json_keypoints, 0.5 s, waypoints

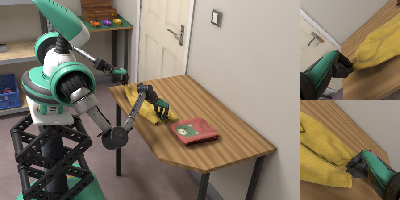R 544 -147 790, 0 -1 -100, 100 2 0, 0, tips 14 44 124, 22 51 126, 2 52 126, -12 47 122, -28 49 109. L 486 223 813, 30 -1 -95, -95 9 -30, 0, tips 13 -45 123, 22 -52 126, 3 -45 123, -13 -47 122, -28 -49 110. Base. Camera -210 -1483 1799, 39 76 -51, 90 -43 5
{"right": {"points": [543.8, -146.0, 909.9, 534.0, -147.1, 789.9, 554.0, -146.7, 790.0], "thumb": [13.6, 44.1, 123.9], "index": [22.0, 51.3, 126.0], "middle": [2.5, 51.7, 126.3], "ring": [-12.2, 47.3, 121.8], "little": [-28.0, 49.0, 109.1]}, "left": {"points": [449.4, 224.5, 927.2, 476.2, 224.3, 809.9, 495.2, 222.6, 815.9], "thumb": [13.5, -45.4, 123.3], "index": [22.0, -51.7, 126.1], "middle": [3.3, -45.2, 123.5], "ring": [-12.6, -46.8, 121.9], "little": [-27.6, -48.6, 109.5]}, "base": [0.0, 0.0, 0.000]}

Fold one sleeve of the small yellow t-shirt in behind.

{"right": {"points": [539.7, -146.7, 924.2, 532.5, -147.6, 804.1, 552.4, -146.6, 804.5], "thumb": [21.5, 85.2, 97.4], "index": [18.0, 25.2, 112.5], "middle": [5.1, 38.3, 118.5], "ring": [-12.2, 47.5, 121.8], "little": [-27.8, 49.7, 109.1]}, "left": {"points": [449.2, 224.3, 927.4, 476.1, 224.1, 810.0, 495.0, 222.3, 816.1], "thumb": [21.4, -84.8, 97.4], "index": [17.9, -23.6, 112.0], "middle": [5.1, -36.5, 118.8], "little": [-27.5, -48.6, 109.5]}, "base": [0.1, 0.0, 0.000]}
